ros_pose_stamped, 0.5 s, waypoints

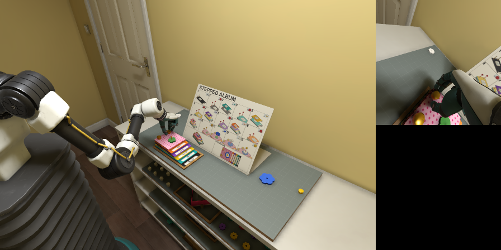R 475 -411 886, -1 0 -100, 92 -39 0, 29, tips 15 25 125, 24 69 125, 7 69 125, -10 40 66, -22 39 60. Base. Camera -468 -675 1558, 82 14 -56, 11 -99 -8
pose: {position: {x: 0.4751, y: -0.4108, z: 0.8859}, orientation: {x: -0.835, y: -0.551, z: 0.002, w: 0.001}}
gripper: {position: 0.0293}
thumb: {thumb_x: 0.0146, thumb_y: 0.0249, thumb_z: 0.1245}
index: {index_x: 0.0237, index_y: 0.0692, index_z: 0.1252}
middle: {middle_x: 0.0065, middle_y: 0.0692, middle_z: 0.1254}
ring: {ring_x: -0.0097, ring_y: 0.0399, ring_z: 0.0659}
little: {little_x: -0.0216, little_y: 0.0386, little_z: 0.0595}
base: {forward: 0.0000, left: 0.0000, turn_left: 0.000}

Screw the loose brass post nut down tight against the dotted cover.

pose: {position: {x: 0.4769, y: -0.4118, z: 0.8831}, orientation: {x: -0.835, y: -0.550, z: 0.002, w: 0.001}}
gripper: {position: 0.0033}
thumb: {thumb_x: 0.0147, thumb_y: 0.0340, thumb_z: 0.1246}
index: {index_x: 0.0237, index_y: 0.0613, index_z: 0.1253}
middle: {middle_x: 0.0065, middle_y: 0.0596, middle_z: 0.1255}
ring: {ring_x: -0.0098, ring_y: 0.0399, ring_z: 0.0655}
little: {little_x: -0.0214, little_y: 0.0386, little_z: 0.0595}
